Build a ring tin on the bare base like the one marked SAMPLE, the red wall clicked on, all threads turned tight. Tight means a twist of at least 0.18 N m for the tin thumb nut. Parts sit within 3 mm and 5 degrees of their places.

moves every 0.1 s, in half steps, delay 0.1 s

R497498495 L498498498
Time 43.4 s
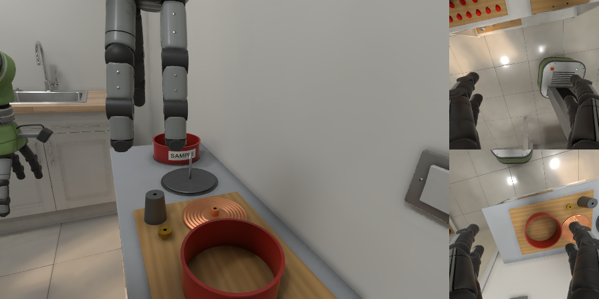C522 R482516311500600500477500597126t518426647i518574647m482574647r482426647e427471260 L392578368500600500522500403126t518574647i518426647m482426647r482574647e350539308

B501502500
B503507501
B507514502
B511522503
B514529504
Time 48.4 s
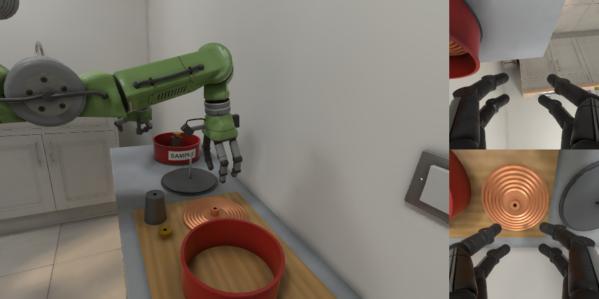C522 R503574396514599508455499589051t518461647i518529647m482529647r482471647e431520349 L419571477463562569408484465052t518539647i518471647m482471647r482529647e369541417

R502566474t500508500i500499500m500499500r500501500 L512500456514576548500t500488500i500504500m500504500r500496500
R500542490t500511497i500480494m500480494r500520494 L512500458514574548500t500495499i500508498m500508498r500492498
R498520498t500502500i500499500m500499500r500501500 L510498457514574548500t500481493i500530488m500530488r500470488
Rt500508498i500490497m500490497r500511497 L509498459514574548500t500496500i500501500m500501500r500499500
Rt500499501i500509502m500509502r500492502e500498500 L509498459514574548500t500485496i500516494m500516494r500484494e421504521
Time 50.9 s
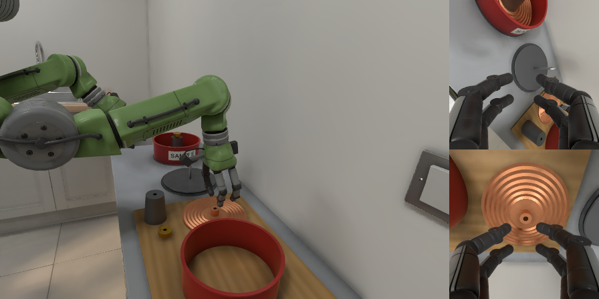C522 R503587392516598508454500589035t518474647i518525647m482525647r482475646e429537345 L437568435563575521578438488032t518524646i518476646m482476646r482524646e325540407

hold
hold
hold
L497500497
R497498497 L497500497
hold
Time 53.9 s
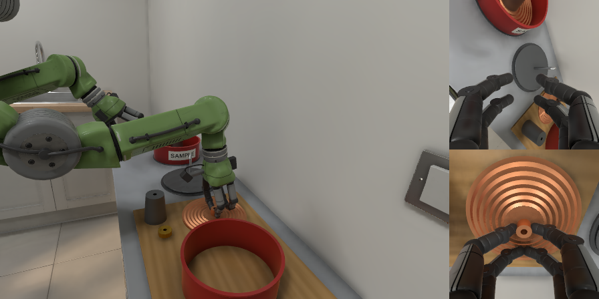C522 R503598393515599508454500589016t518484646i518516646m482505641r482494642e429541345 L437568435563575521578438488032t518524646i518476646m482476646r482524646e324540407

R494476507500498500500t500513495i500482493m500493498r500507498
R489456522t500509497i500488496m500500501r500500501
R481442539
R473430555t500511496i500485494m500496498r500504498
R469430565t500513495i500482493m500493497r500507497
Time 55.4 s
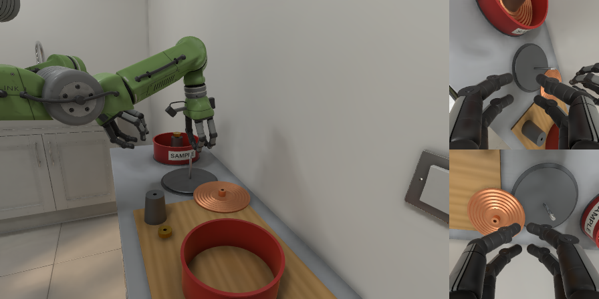C522 R487568428515599509446500584007t519488646i518512647m482512646r482488646e429525365 L437568435563575521578438488032t518524646i518476646m482476646r482524646e324540407

hold
R510498494t500499500i500501500m500502500r500498500
R524500485500498500500t500493500i500507500m500507500r500493500
R545524471500494500500t500488500i500513500m500513500r500487500
R564554461500492500500t500488500i500513500m500512500r500488500
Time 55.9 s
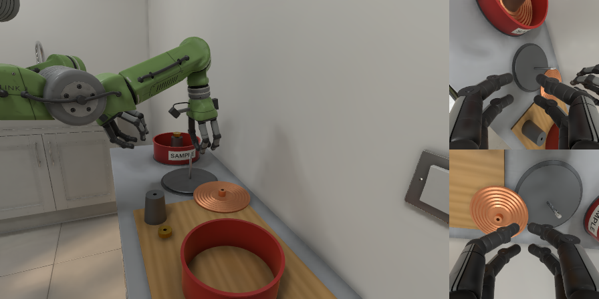C522 R491569426514599509445500584014t519484646i518515647m482515647r482485646e431525365 L437568435563575521578438488032t518524646i518476646m482476646r482524646e324540407

R573568457500490498500
R571566459500492498500i500504500r500496500
R547556472502494498500
R524540485
R506520493
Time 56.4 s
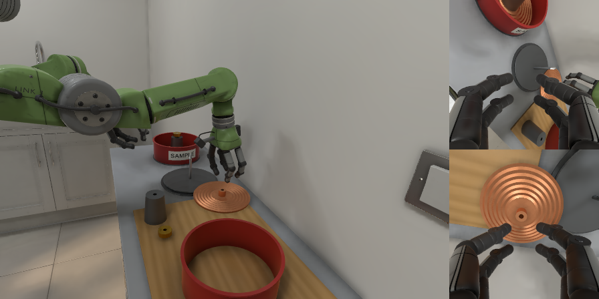C522 R507585418513599511440500580035t519475646i518525647m482525647r482475647e439527361 L437568435562575521578439488032t518524646i518476646m482476646r482524646e324540407

R498504498
hold
hold
R500512498498500500500
R500524498
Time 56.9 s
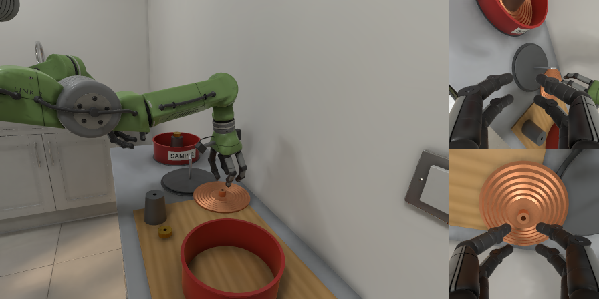C522 R508587417514598511440500580035t519475646i518525647m482525647r482475647e439528361 L437568435563575521578438488032t518524646i518476646m482476646r482524646e324540407

R498536500
R498538500
R498532498
R498520498
R498510498
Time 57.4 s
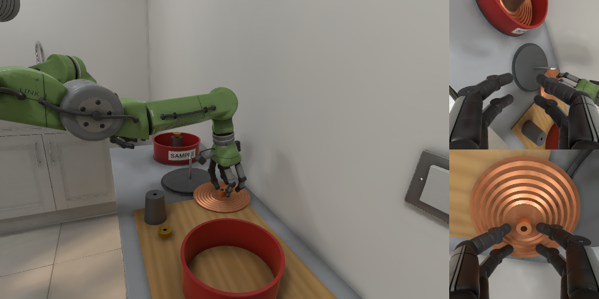C522 R508596417514599510440501580035t519475646i518525647m482525647r482475647e440530361 L437568435563575521578438488032t518524646i518476646m482476646r482524646e324540407

hold
hold
R498502498t500505500i500494500m500494500r500506500
Rt500511500i500489500m500489500r500511500
Rt500511500i500488500m500488500r500512500
Rt500501500i500497499m500497499r500503499
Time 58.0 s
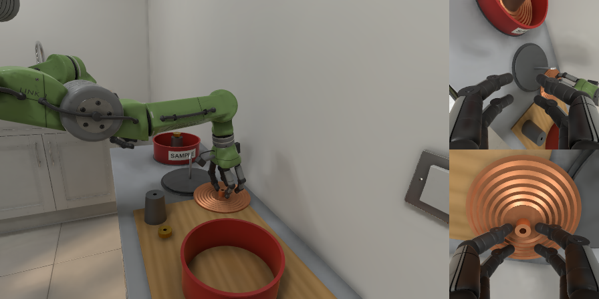C522 R508597417514598510440500580027t519479646i518522647m482521647r482479647e440530361 L437568435563575521578438488032t518524646i518476646m482476646r482524646e324540407

Rt500505497i500492496m500492496r500508496
Rt500512494i500483492m500484492r500516492
R498500500500500500500t500516492i500477489m500478489r500522489
R498496500t500515493m500484492r500516492
R498486500t500516493i500477490m500487494r500513494
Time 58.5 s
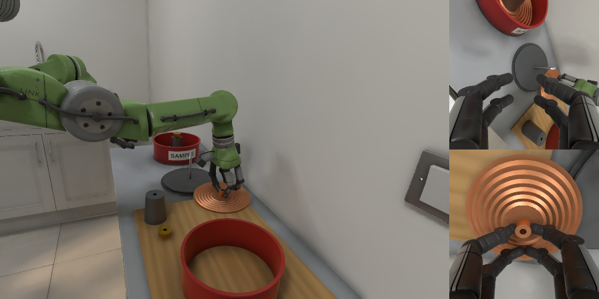C522 R508598417514599510440500580015t519484645i518515645m482506642r482494642e440530361 L437568435563575521578438488032t518524646i518476646m482476646r482524646e324540407

R498470498t500516494
R498442498
R498418500
R493400503
R483400511
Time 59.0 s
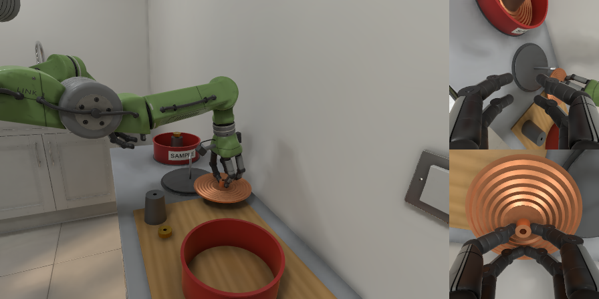C522 R508587418514598510440500580014t519484646i518515645m482505642r482495642e440528361 L437568435563575521578438488032t518524646i518476646m482476646r482524646e324540407

R464418533500496500500
R443442553500494500500
R426468565498494502500
R421484568498494502500
R421492568500494500500
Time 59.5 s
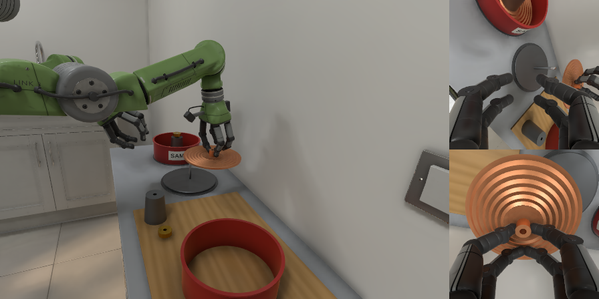C522 R496569428514598510437501578014t519484646i518514645m482505642r482495642e435523367 L437568435563575521578438488032t518524646i518476646m482476646r482524646e324540407

R431496562500494500500
R449506542
R473516520
R490512506502498500500
hold
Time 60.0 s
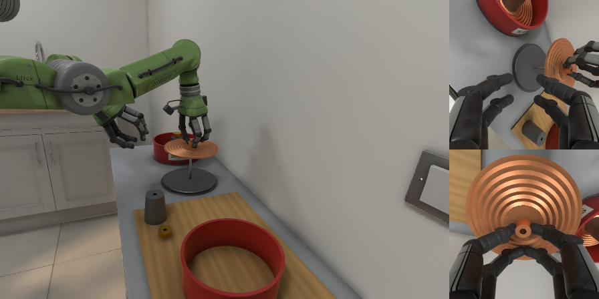C522 R481570441514599510434502575014t519484646i518515645m482505642r482495642e429523373 L437568435563575521578438488032t518524646i518476646m482476646r482524646e324540407

R498498498
hold
hold
R496502499
R496508499498500498500
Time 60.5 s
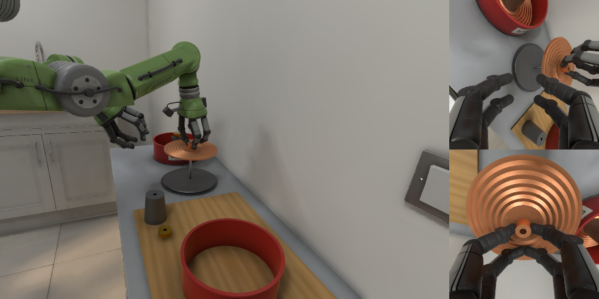C522 R481571442513599511433501575014t519484646i518515645m482505642r482495642e428523373 L437568435563575521578438488032t518524646i518476646m482476646r482524646e324540407

R497514497
R497516497
R498516498
R498512498
R498506498
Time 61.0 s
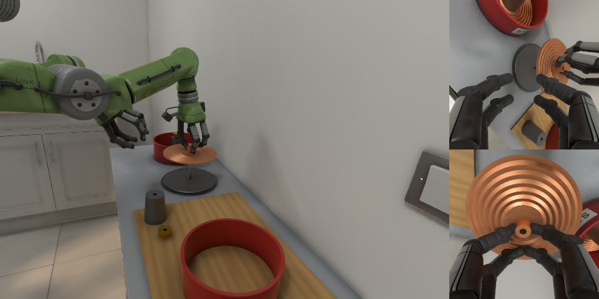C522 R480575442514598510433502574014t519484646i518515645m482505642r482495642e428525373 L437568435563575521578438488032t518524646i518476646m482476646r482524646e324540407

hold
hold
hold
hold
R499498496
hold
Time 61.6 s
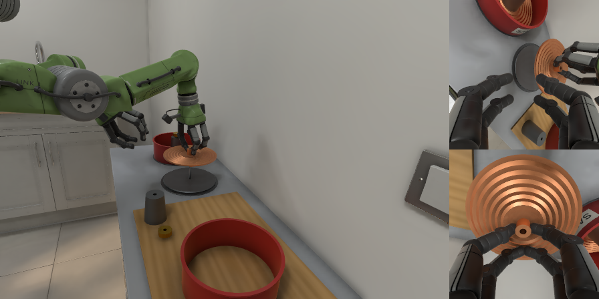C522 R480576442514598510433502575014t519484646i518515645m482505642r482495642e428525373 L437568435563575521578438488032t518524646i518476646m482476646r482524646e324540407

R499496496
hold
hold
hold
R498514498
R498534498
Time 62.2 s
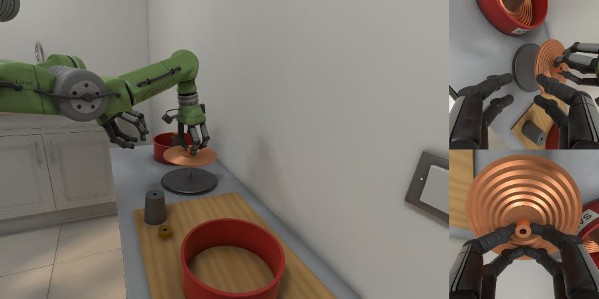C522 R480576442514598510433502575014t519484646i518515645m482505642r482495642e428526373 L437568435563575521578438488032t518524646i518476646m482476646r482524646e324540407

R499558496
R499570496
R499568496
R498554498
R498536498
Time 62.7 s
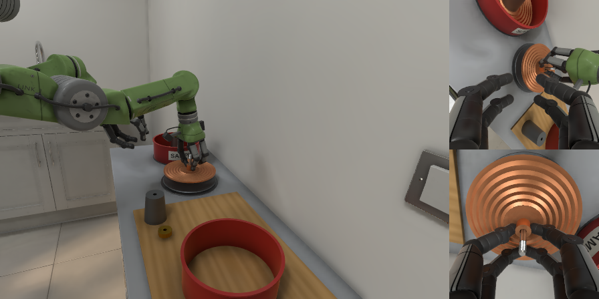C522 R480591442514599510433502575014t519484646i518515645m482505642r482495642e427530372 L437568435563575521578438488032t518524646i518476646m482476646r482524646e324540407

R498522498
hold
hold
R498498498
hold
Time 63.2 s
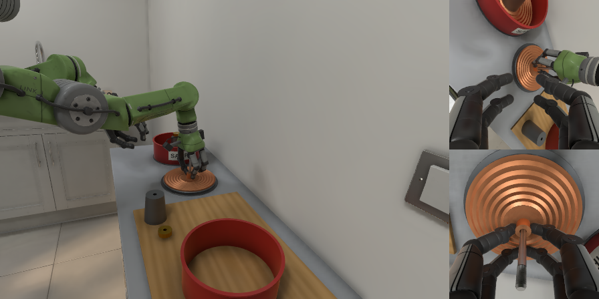C522 R480597442514598510433502575014t519484646i518515645m482505642r482495642e427532372 L437568435563575521578438488032t518524646i518476646m482476646r482524646e324540407

Rt500512495i500482493m500490496r500510496
Rt500504499i500494498m500497499r500503499
R498500498t500499500i500501500m500501500r500499500
Rt500499500i500501500
R497498495t500498500i500502500m500502500r500498500
R495488495t500498500i500502500m500502500r500498500
R490474491t500494500i500506500m500508501r500492501e492496492 Le502502500
R471458473t500489500i500512501m500517503r500483503
R452452450t500484500i500517501m500524503r500476503
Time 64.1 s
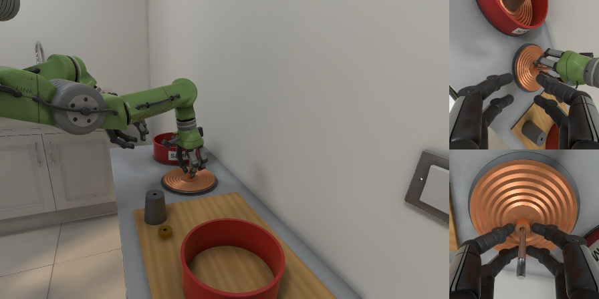C522 R479593441514598510433502575025t519478646i518519646m482511643r482489643e426532371 L437568435563575521578438488032t518524646i518476646m482476646r482524646e324540407

R450454429497500503500t500488500i500514501m500521503r500479503
R460454415494498507500i500509500
R470460407492498508500m500507501r500493501
R477468402492498508500i500502500
R481470401492498508500
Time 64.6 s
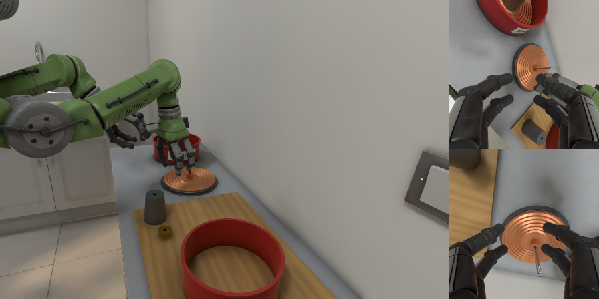C522 R468582420511599508432502574055t519464646i518535647m482535647r482465647e418538357 L437568435563575521578438488032t518524646i518476646m482476646r482524646e324540407

R484470400493498511500
R484470400493498511500
R482474399492498508500
R483486404492498508500
R485502414492498508500
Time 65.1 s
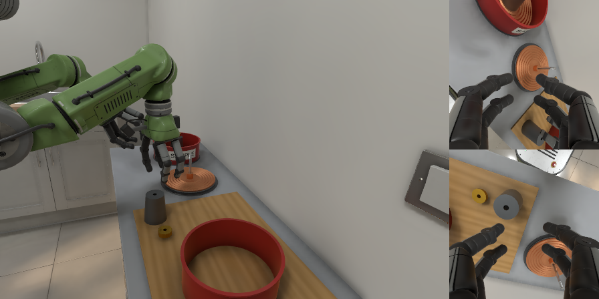C522 R464575394503600503431500572055t519464646i518536647m482535647r482465647e412537342 L437568435563575521578438488032t518524646i518476646m482476646r482524646e324540407

R491518442
R496526472
R498520491
hold
hold
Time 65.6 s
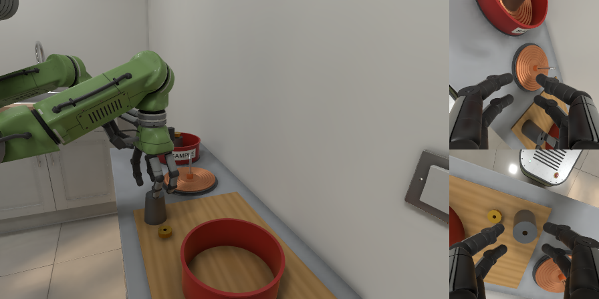C522 R463579384500600500430500572055t519464646i518536647m482535647r482465647e407538335 L437568435563575521578438488032t518524646i518476646m482476646r482524646e324540407

hold
R498512500t500503500i500497500m500497500r500503500
R498526500t500505500i500495500m500495500r500505500
R498536500m500495500r500505500
R500540500t500505500i500495500m500495500r500505500
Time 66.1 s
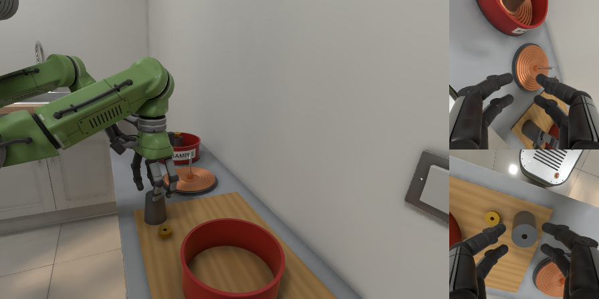C522 R463583384500600500430500572049t519467646i518533647m482533647r482467647e407540335 L437568435563575521578438488032t518524646i518476646m482476646r482524646e324540407

R500534500t500505500i500495500m500495500r500505500
R498522500i500495500m500495500r500505500
R498510500t500504500i500495500m500495500r500505500
Rt500504500i500495500m500495500r500505500
Rt500504500i500495500m500495500r500505500
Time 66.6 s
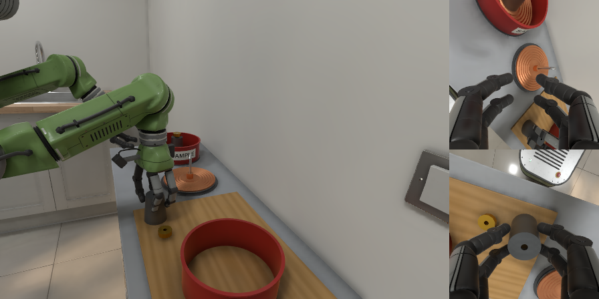C522 R463589384500600500430500572036t519474646i518526647m482526647r482474647e406544334 L437568435563575521578438488032t518524646i518476646m482476646r482524646e324540407

Rt500504500i500495500m500495500r500505500
R498500498t500504500i500495500m500499500r500501500
Rt500507498i500488496m500488496r500512496
Rt500516494i500476490m500475490r500524490
Rt500516494i500476490m500474490r500526490
Ri500478491m500477491r500524491
hold
R500498500r500523491
hold
R500500500
R498500500
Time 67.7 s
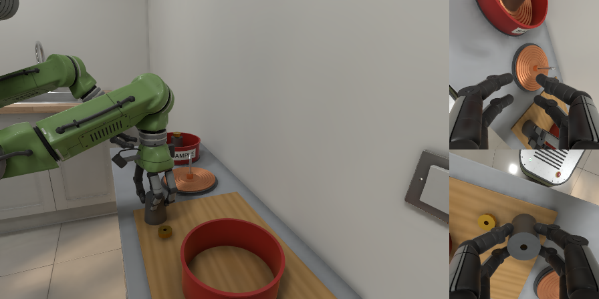C522 R463589384500600500430500572027t519478646i518521646m482522646r482478646e407544334 L437568435563575521578438488032t518524646i518476646m482476646r482524646e324540407

hold
hold
R498488500
R500474502
R503454513
R508440528
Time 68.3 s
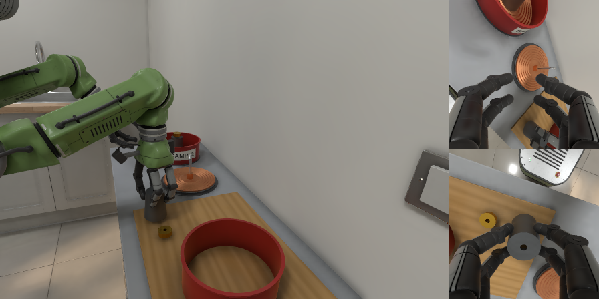C522 R463586385500600500430500572027t519478646i518521646m482522646r482478646e407543334 L437568435563575521578438488032t518524646i518476646m482476646r482524646e324540407

R514438555t499517493i500475489m500474489r500526489
R522446575t499519492i500472487m500471487r500529487
R525456588500498500500t499521491i500469486m500469485r500532485
R524464592
R524468592
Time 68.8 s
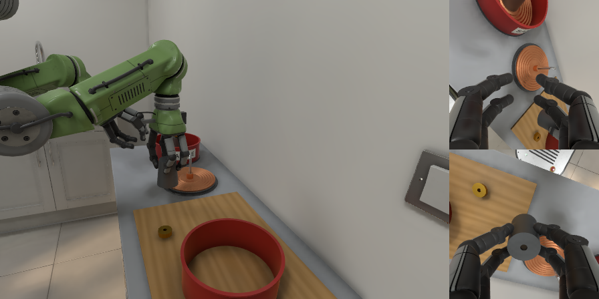C522 R468572403500600499430500571026t519479646i518521646m482522646r482478646e416533347 L437568435563575522578438488032t518524646i518476646m482476646r482524646e324540407

R524468592m500469486
R524468592502498498500
R524468592
R523470587502498498500
R523476579
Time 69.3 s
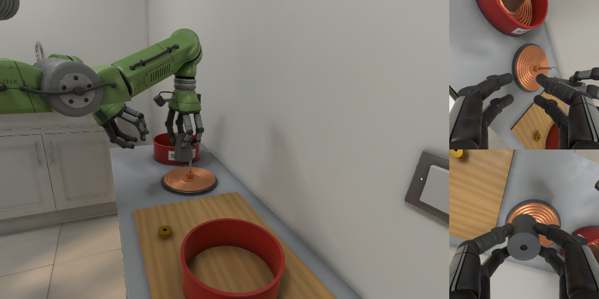C522 R474564428500600499429501571026t519479646i518521646m482522646r482478646e428522367 L437568435563575522578438488032t518524646i518476646m482476646r482524646e324540407

R514492556
R507506530
R502510509
hold
R499500496t499518492i500473488m500472488r500528488
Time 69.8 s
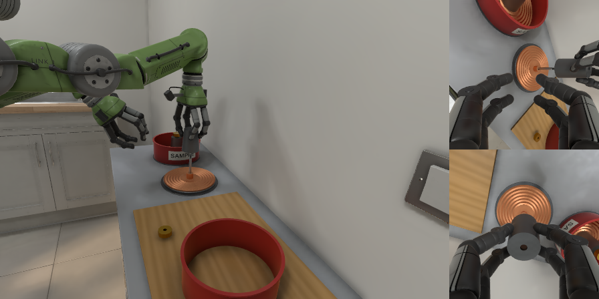C522 R477563439500600499429501570026t519479646i518521646m482522646r482478646e433515378 L437568435563575521578438488032t518524646i518476646m482476646r482524646e324540407

Rt499514495i500479492m500478492r500523492
R498502498
R500512498
R500524498
R499542496
